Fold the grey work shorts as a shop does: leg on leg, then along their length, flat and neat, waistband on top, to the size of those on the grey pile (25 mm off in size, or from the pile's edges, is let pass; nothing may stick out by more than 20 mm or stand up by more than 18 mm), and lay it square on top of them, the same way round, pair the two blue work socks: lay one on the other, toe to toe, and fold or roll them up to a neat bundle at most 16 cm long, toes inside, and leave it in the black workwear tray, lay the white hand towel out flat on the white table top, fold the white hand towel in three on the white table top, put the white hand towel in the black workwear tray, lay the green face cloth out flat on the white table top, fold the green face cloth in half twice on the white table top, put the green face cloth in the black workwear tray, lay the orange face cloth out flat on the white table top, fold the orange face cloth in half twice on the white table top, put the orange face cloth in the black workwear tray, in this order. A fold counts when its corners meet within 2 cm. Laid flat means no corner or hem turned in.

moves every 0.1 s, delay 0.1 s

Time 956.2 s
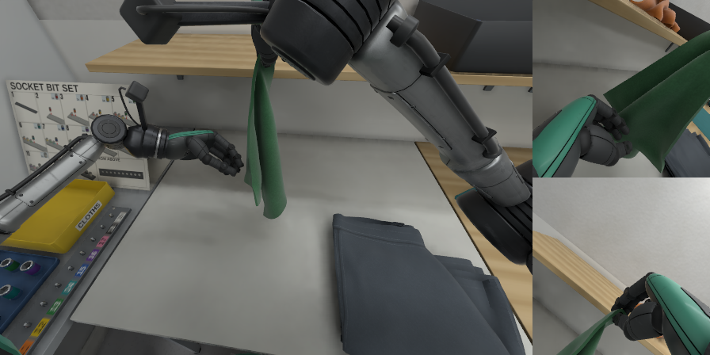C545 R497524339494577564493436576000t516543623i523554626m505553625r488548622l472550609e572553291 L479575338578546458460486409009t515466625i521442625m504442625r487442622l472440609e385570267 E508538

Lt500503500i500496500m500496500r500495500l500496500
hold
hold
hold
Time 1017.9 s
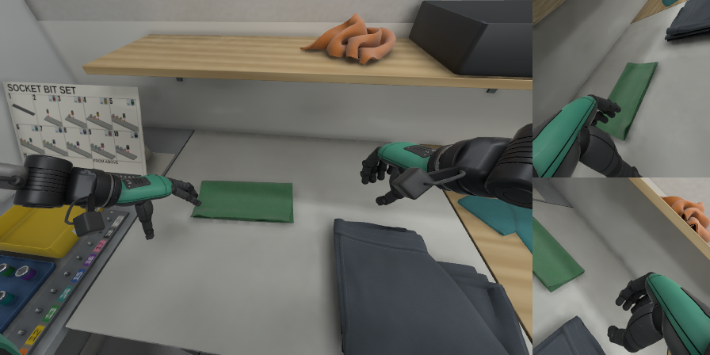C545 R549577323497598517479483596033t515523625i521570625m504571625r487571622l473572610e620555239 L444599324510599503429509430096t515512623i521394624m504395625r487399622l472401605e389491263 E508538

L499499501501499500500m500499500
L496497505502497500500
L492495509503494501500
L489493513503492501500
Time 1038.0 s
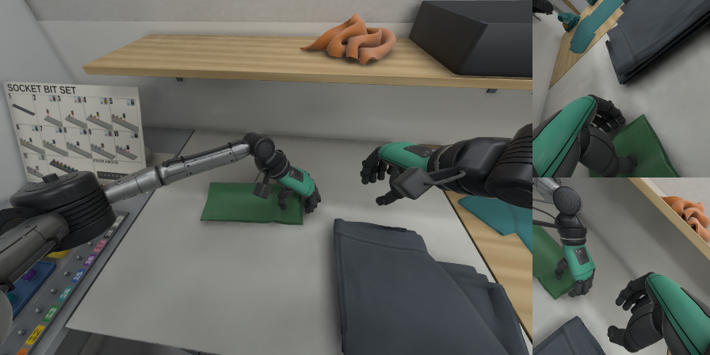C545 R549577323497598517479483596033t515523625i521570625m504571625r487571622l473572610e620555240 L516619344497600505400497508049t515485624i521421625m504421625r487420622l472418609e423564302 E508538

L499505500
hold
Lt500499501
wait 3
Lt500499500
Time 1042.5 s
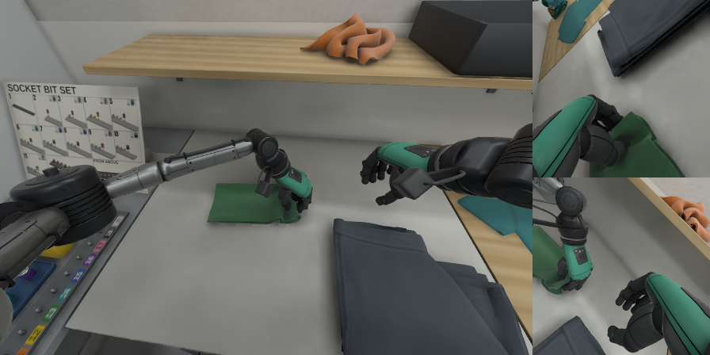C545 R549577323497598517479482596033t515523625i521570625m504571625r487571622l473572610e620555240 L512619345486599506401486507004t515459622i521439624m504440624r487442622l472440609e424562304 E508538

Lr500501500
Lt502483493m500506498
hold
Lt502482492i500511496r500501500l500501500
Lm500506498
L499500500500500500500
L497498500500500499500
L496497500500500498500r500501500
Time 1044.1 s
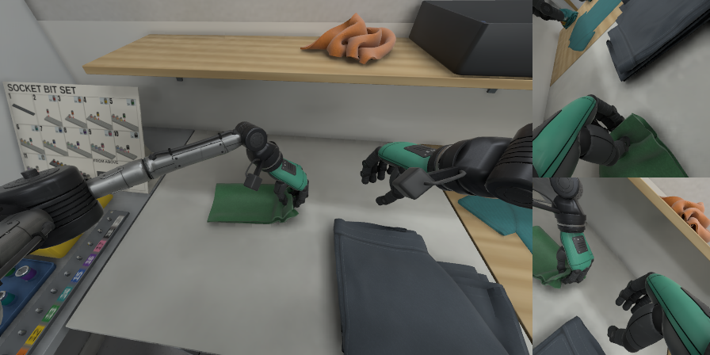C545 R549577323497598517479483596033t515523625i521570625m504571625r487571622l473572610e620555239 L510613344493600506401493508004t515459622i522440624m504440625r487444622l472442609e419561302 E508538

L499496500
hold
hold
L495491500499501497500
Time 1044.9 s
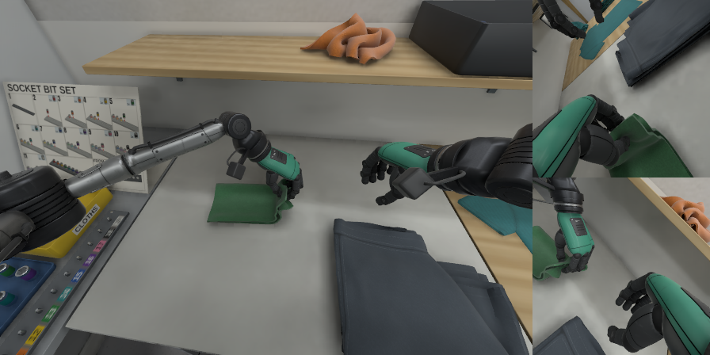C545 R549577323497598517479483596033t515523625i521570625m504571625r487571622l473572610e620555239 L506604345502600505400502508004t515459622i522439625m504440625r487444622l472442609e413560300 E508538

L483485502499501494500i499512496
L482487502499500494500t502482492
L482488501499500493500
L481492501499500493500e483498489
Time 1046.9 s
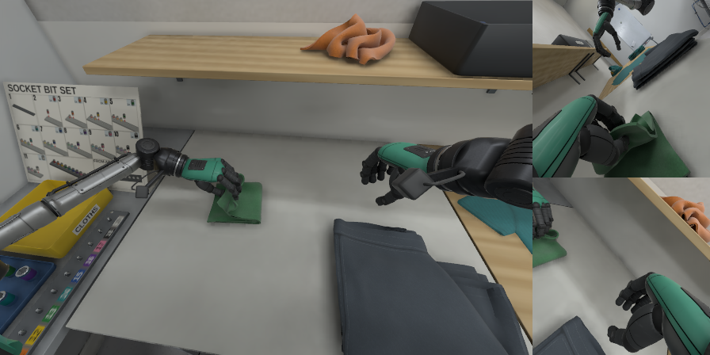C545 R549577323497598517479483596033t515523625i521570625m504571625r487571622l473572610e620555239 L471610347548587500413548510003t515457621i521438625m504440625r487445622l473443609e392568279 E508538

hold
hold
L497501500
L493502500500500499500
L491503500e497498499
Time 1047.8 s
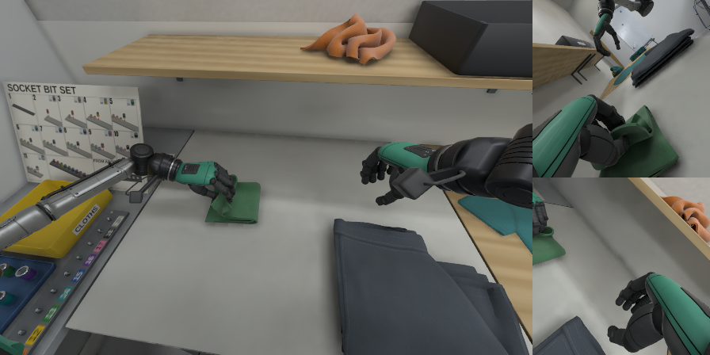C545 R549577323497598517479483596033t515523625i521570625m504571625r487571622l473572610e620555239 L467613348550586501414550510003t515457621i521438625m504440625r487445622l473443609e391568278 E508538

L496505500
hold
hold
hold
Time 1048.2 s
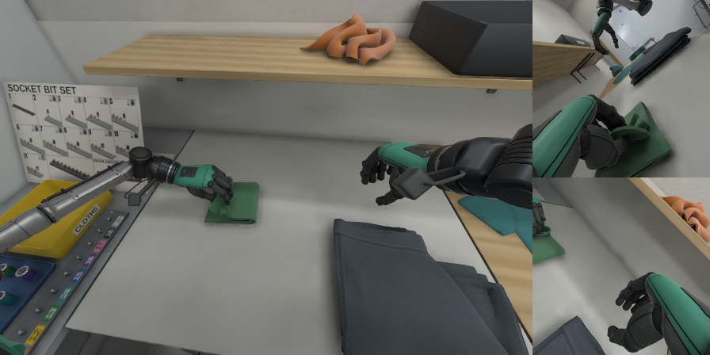C545 R549577323497598517479483596033t515523625i521570625m504571625r487571622l473572610e620555239 L465615348550586500414550510003t515457621i521438625m504440625r487445622l473443609e391569278 E508538

hold
hold
L501495498499499500500
L502491496498498501500
L503489496498498501500
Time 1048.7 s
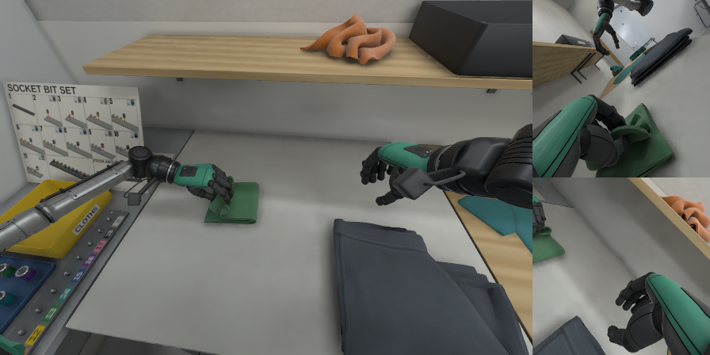C545 R549577323497598517479483596033t515523625i521570625m504571625r487571622l473572610e620555239 L466614347550587500414550509003t515457621i521438625m504440625r487445622l473443609e391568277 E508538

L503490496499498501500
L502494496499498500500
L500499496499498500500
L499501496499497500500
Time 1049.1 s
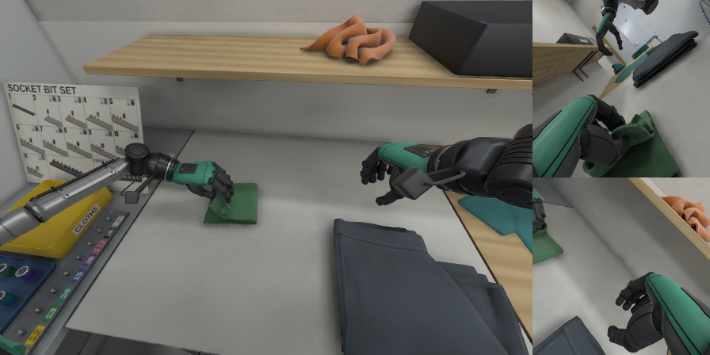C545 R549577323497598517479483596033t515523625i521570625m504571625r487571622l473572610e620555239 L467610345549587500413549505003t515457621i521438625m504440625r487445622l473443609e388566276 E508538

L499502496499497500500
L498505497
L497507499500500499500
L497508500
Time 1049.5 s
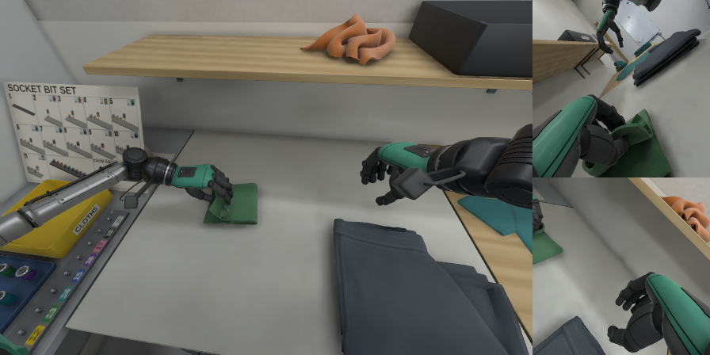C545 R549577323497598517479483596033t515523625i521570625m504571625r487571622l473572610e620555240 L466612344549587501413549502003t515457621i521438625m504440625r487445622l473443609e387566274 E508538

L497508500500500499500
L498505500500500499500
hold
hold
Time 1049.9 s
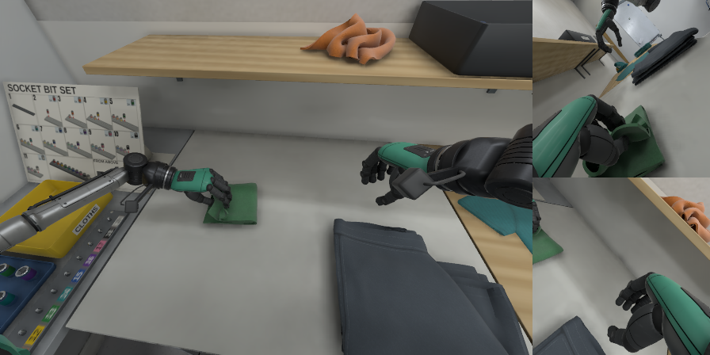C545 R549577323497598517479483596033t515523625i521570625m504571625r487571622l473572610e620555239 L465615344550586501414550502003t515457621i521438625m504440625r487445622l473443609e388567274 E508538

hold
L499500500
L498499500
L497499500t502490496i499510497m500505498r500498500l499498500
L498500500t501502501i500504499m500501499r500495500l499495500
L498500500t500514503i500496500m500495500r500491499l500493500
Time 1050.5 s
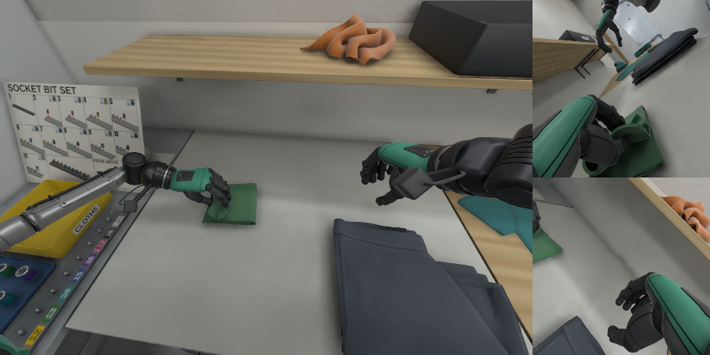C545 R549577323497598517479483596033t515523625i521570625m504571625r487571622l473572610e620555239 L464615344550586501414550502003t515457621i521438625m504439625r487444622l473443609e387567274 E508538

L498500500t500512503i500499500m500499500r500494500l500494500
L496500500t500516502i500494500m500493500r500490500l500492500
L494500500t500509500i500495500m500495500r500494500l500493500
L490500500t500505500i500496500
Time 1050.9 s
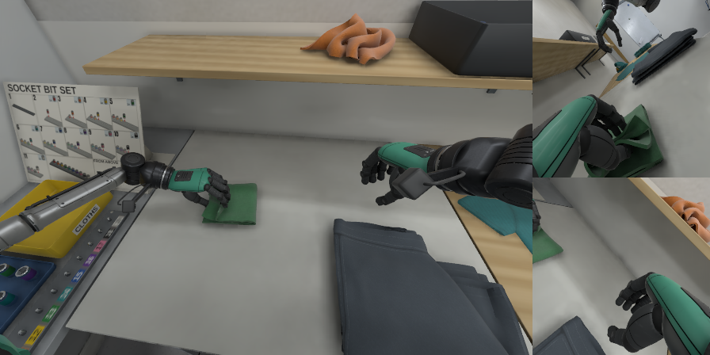C545 R549577323497598517479483596033t515523625i521570625m504571625r487571622l473572610e620555239 L463615344550586501414550502020t515471625i521436625m504436626r487435622l472435609e387567273 E508538

L487500500
L485501500t500499500
L484500500
L483499501
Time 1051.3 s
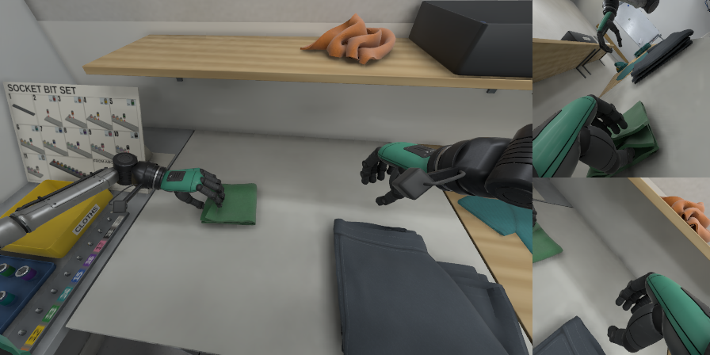C545 R549577323497598517479483596033t515523625i521570625m504571625r487571622l473572610e620555239 L458615344550586501414550502028t515475625i521432625m504432625r487431621l472430609e386566272 E508538

L483497500e495492498
L487492499500500503500
L492485499500500506500t500501500l500499500
L498481499500498508500
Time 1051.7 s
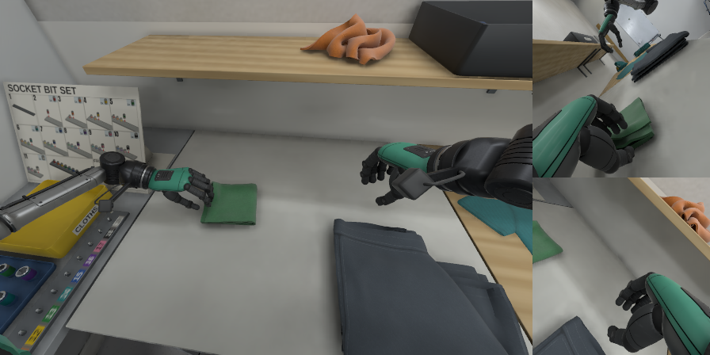C545 R549577324497598517479483596033t515523625i521570625m504571625r487571622l473572610e620555239 L451613344549587501413549502028t515474624i521432625m504432625r487431621l472430609e384563271 E508538

L503477500500497510500i500499500m500499500r500499500l500499500
L505476500500497511500
L507476500500496510500t500502500i500498500m500498500r500498500l500498500
L510476500500496510500
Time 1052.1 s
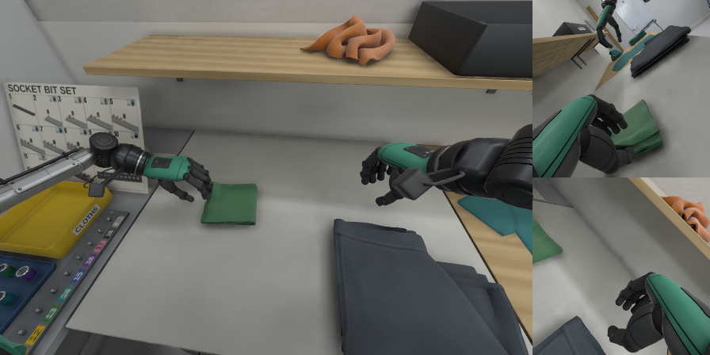C545 R549577324497598517479483596033t515523625i521570625m504571625r487571622l473572610e620555239 L451605344536593502407536499029t515475624i521431625m504431625r487430621l472429609e380557270 E508538

L514476500500497511500t500502500i500498500m500498500r500498500l500498500
L516477501500498511500
L516478501501498510500
L509486501501499507500
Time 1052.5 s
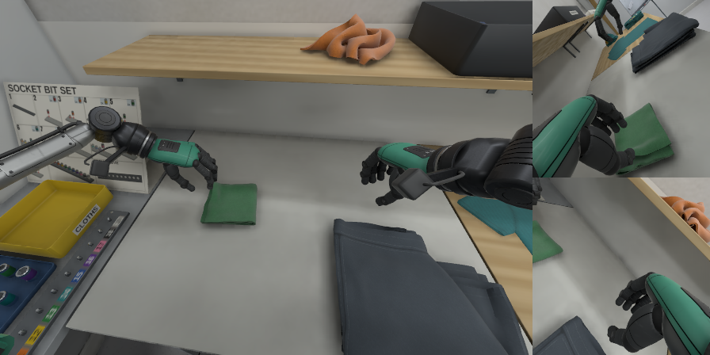C545 R549577324497598517479483596033t515523625i521570625m504571625r487571622l473572610e620555240 L456595345520598503402520494033t515477624i521429625m504429625r487428621l472427609e381553273 E508538

L503495500
hold
hold
L514503501500501503500t500502500i500498500m500498500r500498500l500498500
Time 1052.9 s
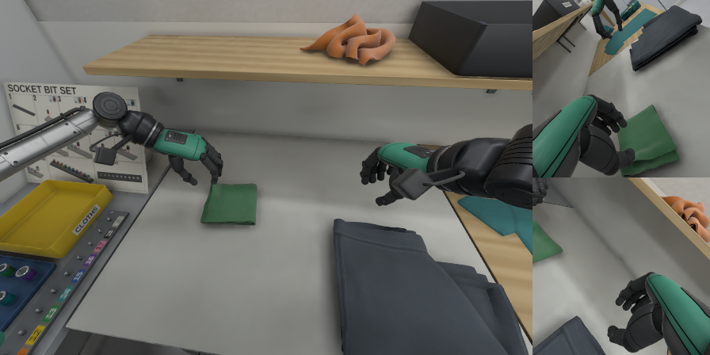C545 R549577324497598517479483596033t515523625i521570625m504571625r487571622l473572610e620555239 L458591345514599504401514494034t515477624i521429625m504429626r487428621l472426609e382552275 E508538

L528506502501502507500t500503500l500497500
L535508503501503509500t500504500i500496500m500496500r500496500l500496500e520507525
L533508504501503509500t500502500i500498500m500498500r500498500l500498500
L526510503501502507500t500502500i500498500m500498500r500498500l500498500
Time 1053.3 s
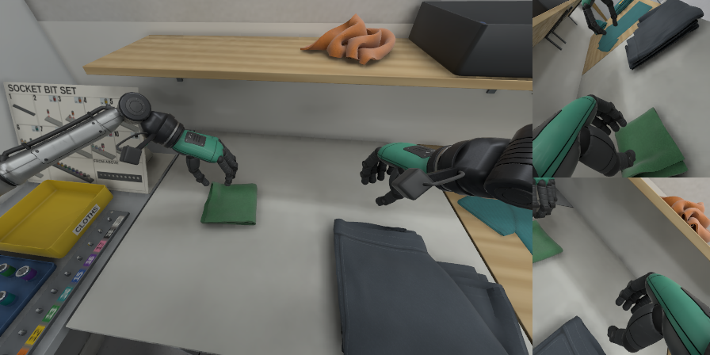C545 R549577323497598517479483596033t515523625i521570625m504571625r487571622l473572610e620555240 L467594346506600505400506496038t515480624i521426625m504426626r487426621l472424609e387554282 E508538

L519513502500501505500t500502500i500499500m500499500r500498500l500498500
L515514502500501505500i500499500m500499500
L515514502501501505500i500499500m500499500
L515515502501501505500i500499500
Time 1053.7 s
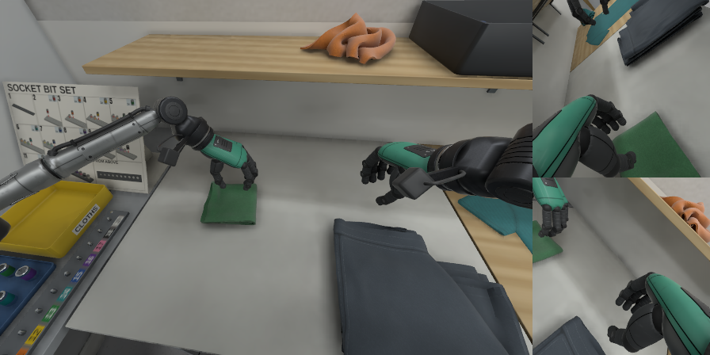C545 R549577323497598517479483596033t515523625i521570625m504571625r487571622l473572610e620555240 L477599347496600505400496499043t515482624i521424625m504424626r487423621l472421609e395557289 E508538

L516515502500501505500t500501500i500499500m500499500l500499500
L516515502500501505500i500499500
L514513502501501505500
L508508501
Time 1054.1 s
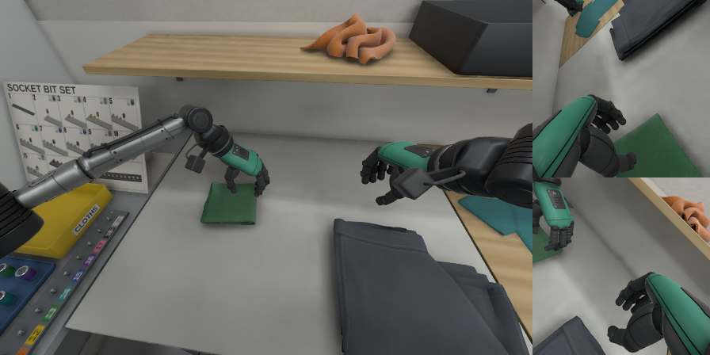C545 R549577323497598517479483596033t515523625i521570625m504571625r487571622l473572610e620555239 L483606348488599505401488500045t514483624i521423625m504423626r487423621l472420609e402560294 E508538

hold
hold
hold
hold
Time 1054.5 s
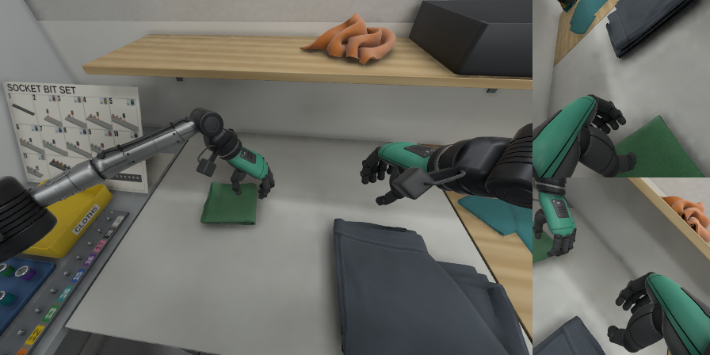C545 R549577323497598517479483596033t515523625i521570625m504571625r487571622l473572610e620555239 L485608348486599506401486501045t514483624i521423625m504423626r487423621l472420609e404560295 E508538

hold
L486497495499502497500t501497500i500502500m500501500r500501500l500502500
L471495490498504493500t501492499i500504499m500503499r500503500l500504500
L465494488498505491500t501498500i500501500m500501500
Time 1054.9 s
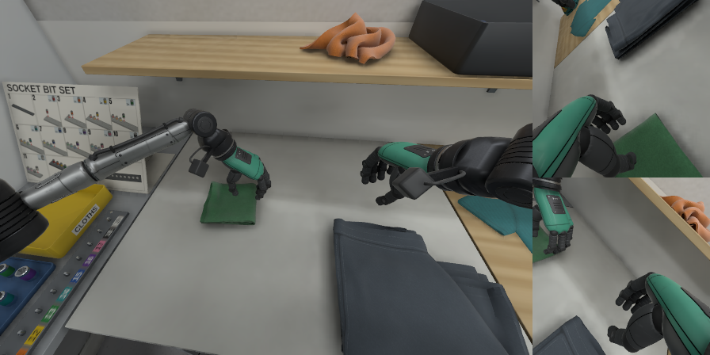C545 R548577323497598517479483596033t515523625i521570625m504571625r487571622l473572610e620555239 L481607347489599505401489503043t515482624i521424625m504423626r487423621l472421609e402560293 E508538

L466495488498505492500t501493499i500504499m500503499r500503500
L473501489498504493500t500501500i500501500m500502500
L480506490499504494500t500498500m500501500l501501500
L483509492499503494500t500493499i500503500m500502500
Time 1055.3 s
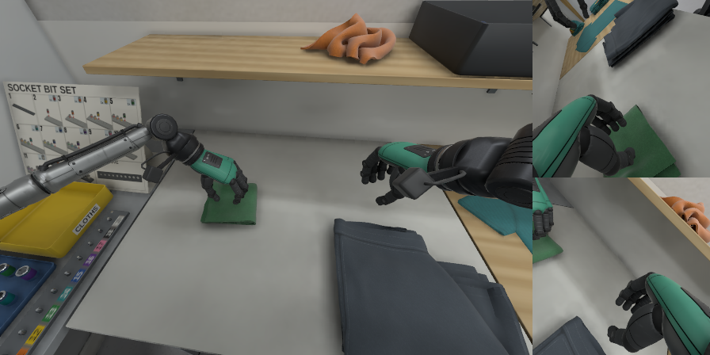C545 R549577323497598517479483596033t515523625i521570625m504571625r487571622l473572610e620555240 L469606342501600503400501510035t516477624i521427625m504427625r487427621l472424609e391559284 E508538

L483509492499503494500t500501500i500499500m501500500r500501500l500501500e488496487
L483509492499503495500t500497500i500502500m500502500
L484509492499503495500t499505501i500500501m500501500
L490510495
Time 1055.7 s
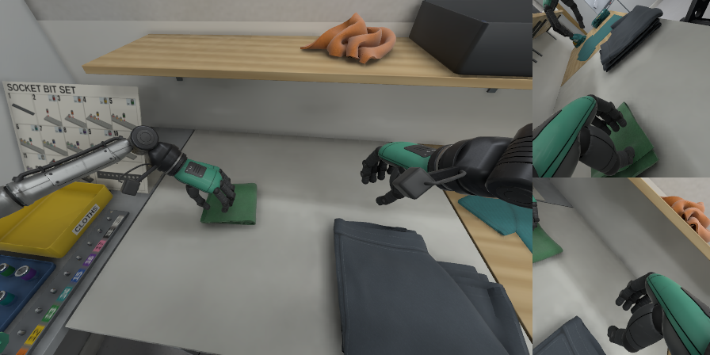C545 R549577323497598517479483596033t515523625i521570625m504571625r487571622l473572610e620555239 L462610338510600502401509514032t516475624i521428625m504428625r487427621l472425609e385558278 E508538

L496510498
L500510500
L501509500
L500506500
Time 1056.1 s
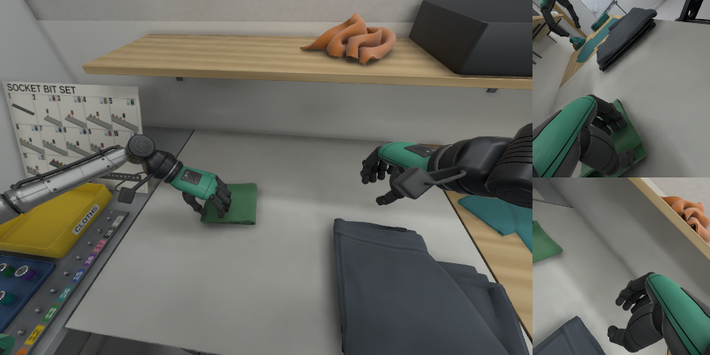C545 R549577323497598517479483596033t515523625i521570625m504571625r487571622l473572610e620555239 L460615337511599502402511515035t515478624i521428626m504428625r487428621l472425609e384558276 E508538

hold
hold
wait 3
L500501500
L501502500
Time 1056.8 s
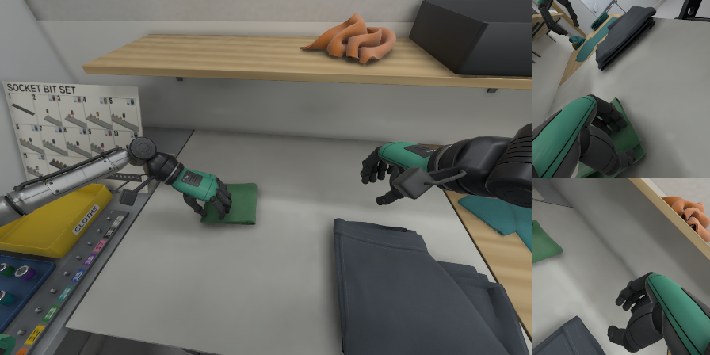C545 R549577323497598517479483596033t515523625i521570625m504571625r487571622l473572610e620555239 L460616337511599502402511515035t515478624i521428626m504428625r487428621l472425609e385559276 E508538

hold
L500502499
hold
Lt501501500i500499499
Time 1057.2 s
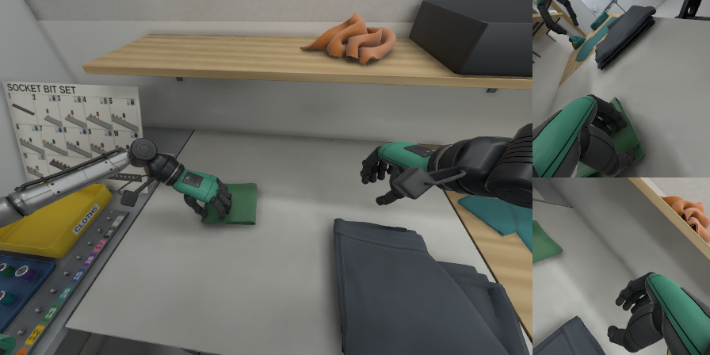C545 R549577323497598517479483596033t515523625i521570625m504571625r487571622l473572610e620555239 L460617337511599502402511515035t515478624i521429626m504428625r487428621l472425609e385559276 E508538

hold
L500501500
Lm500500501
L500501500
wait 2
L500501500500501499500t500499500i500498501m500501500r500503500l500503500
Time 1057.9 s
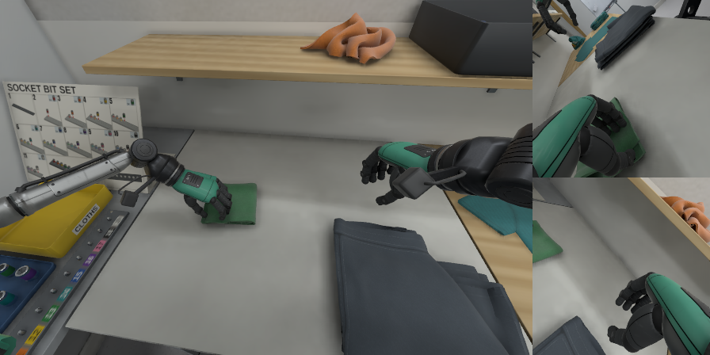C545 R549577323497598517479483596033t515523625i521570625m504571625r487571622l473572610e620555240 L460617337511599502402511515035t515478624i521428625m504428626r487428621l472425609e385559276 E508538

L499501500t500492499i500502500m500503499r500506500l500506500
L498501501499500498500t501484496i500507499m500505498
L497501501499500498500t502476493i500512497m500508497
L498501501t502480493i500511497m500507498r500502500l500503500
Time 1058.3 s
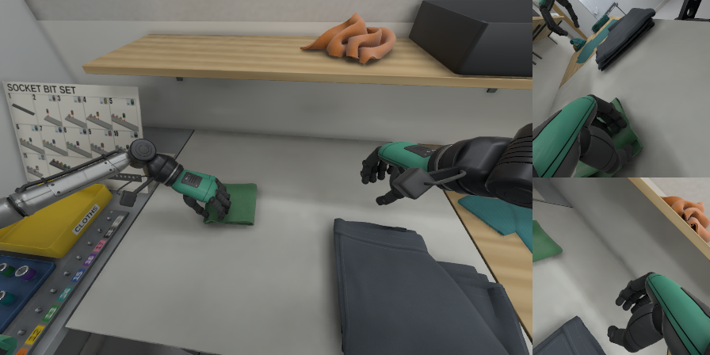C545 R549577323497598517479483596033t515523625i521570625m504571625r487571622l473572610e620555240 L460617338514599501402513516022t515469622i521431625m504432624r487433621l472431609e385560276 E508538

Lt501488496m500506499r500503500
Lt501495499i499506499m500504500l501503500
L500501500t500498501i499504500r500503500l501503500
Lt500501501i500503500m500503500
Lt500502501i500502500r500503500l500503500
Lt500503501i500501500r500503500
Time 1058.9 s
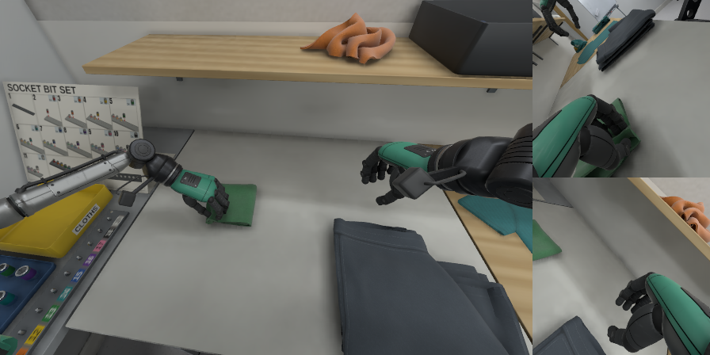C545 R549577323497598517479483596033t515523625i521570625m504571625r487571622l473572610e620555240 L459617338514599501402514516013t516463622i521435624m504435625r487437621l473435609e385560276 E508538

L500502500500500500500t499504501m500502500
Lt499504501i500500501
Lm500501500
L499501500t499503501i500499500
Ll500501500
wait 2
Lr500501500
Lt500502501m501500500r500499500l500498500
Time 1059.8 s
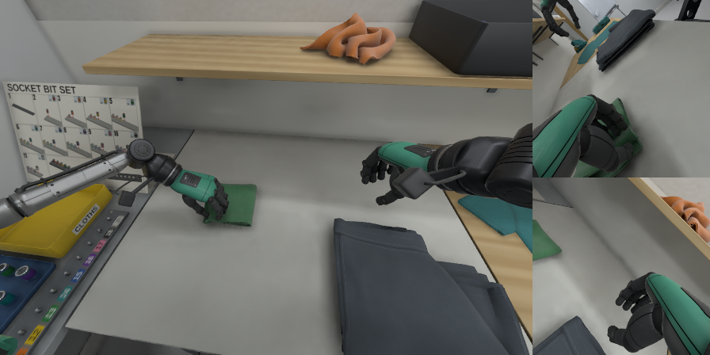C545 R549577323497598517479483596033t515523625i521570625m504571625r487571622l473572610e620555240 L459617338514599501402514516020t515469623i521434625m504436625r487439622l473438609e385560276 E508538

L501501500501499502500t500503501m500499500r500497500l500496500
L502501500t500508501i500495501m500493500r500490500l500489500
L502501500500500502500t499503500i500500501m500498500r500494500l500494500
Lt499508500i500494500m500492500r500491500l500491500
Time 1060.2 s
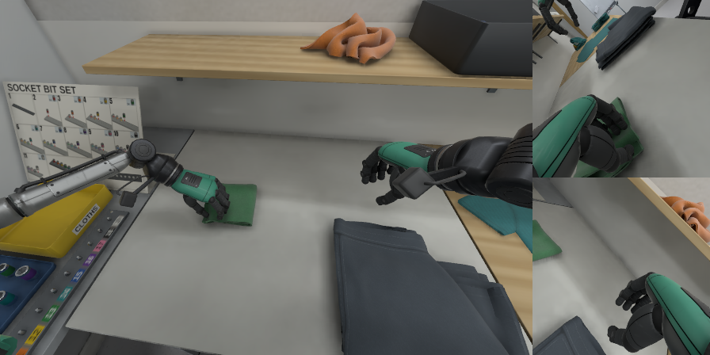C545 R549577323497598517479483596033t515523625i521570625m504571625r487571622l473572610e620555240 L460617338513599502402512515026t515473624i521431625m504433625r487433622l472431610e385560276 E508538

L500501500500500501500t500508500m500493500
Lt500508501i501494500m500492501
L500501499t500506500m500495501r500499500l500499500
Lt500506500i501496500m500496501r500499500l500499500
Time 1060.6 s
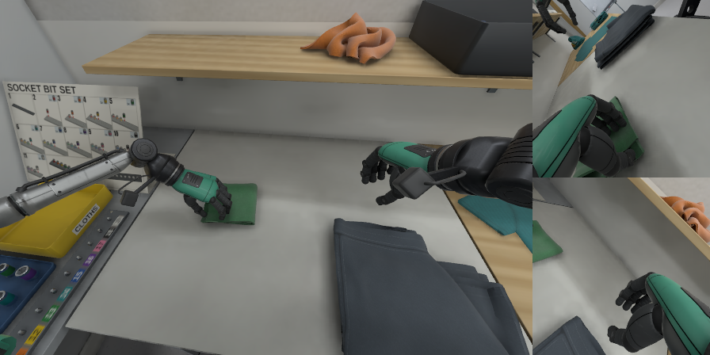C545 R549577323497598517479483596033t515523625i521570625m504571625r487571622l473572610e620555240 L460617338511599502402511515038t515479624i521427625m504426625r487427622l472425610e385560276 E508538

Li500497500
Lt500503500
Lt500495500i499503500m500501500r500504500l500505500
Lt501487499i499507500m500503500
Lt501480497i500510499m500505499
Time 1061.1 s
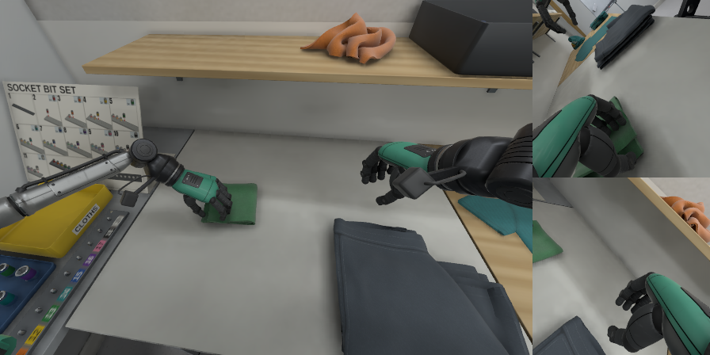C545 R549577323497598517479483596033t515523625i521570625m504571625r487571622l473572610e620555239 L460617338511599502402511515042t515482624i521425625m504425625r487427622l472425610e385560276 E508538

Li500509498m500505499r500502500
L500498500t500492499i500506499m500504500r500504500l500503500
L500494500t500501500i500503500m500503500r500505500l500504500
L500490500t500504501i500501500l500505500
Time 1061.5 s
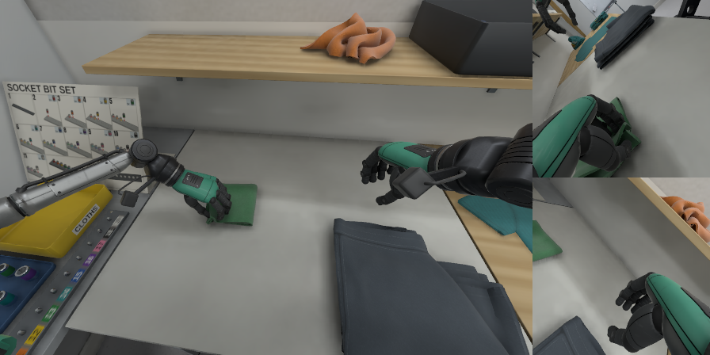C545 R549577323497598517479483596033t515523625i521570625m504571625r487571622l473572610e620555239 L460617338511599502402511515018t516465622i521433624m504430624r487432622l472430610e385560276 E508538

L500489500i500501500m500502500r500504500
L502487501500499501500t500502501r500502500
L506484504500498502500t500505501i500497501m500498501r500497500l500497500
L510481506501497503500t500508501i500494501m500496501r500492500l500493500
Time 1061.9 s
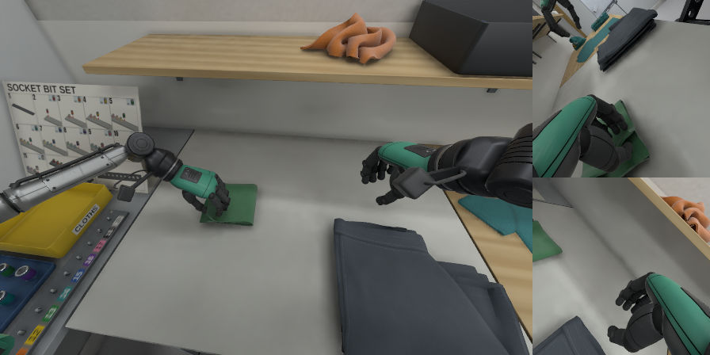C545 R549577323497598517479483596033t515523625i521570625m504571625r487571622l473572610e620555239 L460612338511599502402510515020t515469623i521435625m504433625r487437622l472434610e384558276 E508538

L511481507501496503500t500511501i500491501m500493501r501489500l501490500
L511481507500496503500t500506501i500496500m500497500r500494500l500494499
L511480506500497503500t500506501i500496500m500496500r500495500l500494499
L509483505501497503500t500503500r500497500
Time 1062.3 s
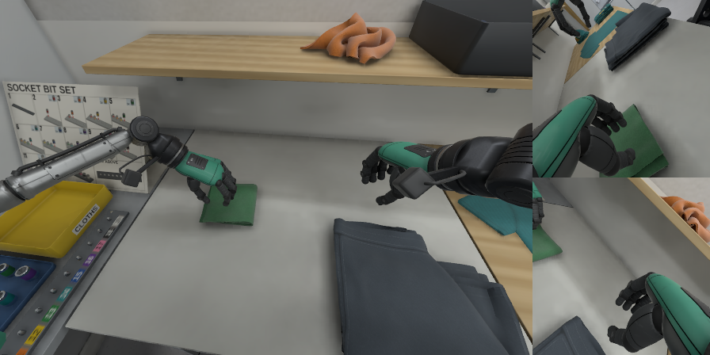C545 R549577323497598517479483596033t515523625i521570625m504571625r487571622l473572610e620555239 L464604341506600503401506510036t515478624i521427626m504427626r488427622l473426610e386557279 E508538

L505491503l500497500
Li500499500
L500500500
hold
L504501501t500501500i500499500m500499500
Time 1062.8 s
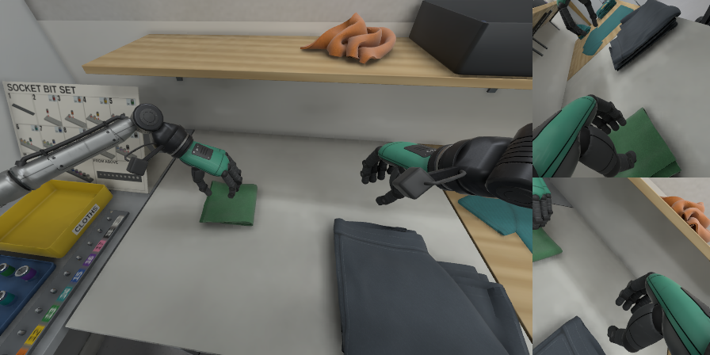C545 R549577323497598517479483596033t515523625i521570625m504571625r487571622l473572610e620555239 L467600342503600504400503507041t515481624i521425625m504425626r488424622l472422609e388556282 E508538

L512505503500500503500
L520507505501499505500r500499500l500499500
L523508505501499506500t500501500
L523508506501499506500t500501500i500499500m500499500r500499500
